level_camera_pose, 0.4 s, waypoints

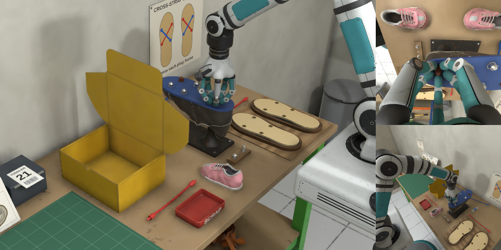R 116 891 1519, 0 100 0, 3 0 100, 21, tips 0 -19 146, 18 -6 146, 11 15 147, -11 15 146, -18 -6 146. Base. Camera 1906, 2 55 84, 100 -3 0
R529723630500600500503500600021t500500500i500500500m500500500r500500500l500500500 B500500500

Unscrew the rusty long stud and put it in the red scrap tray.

R529723630500600500577500564021t500501500i499500500
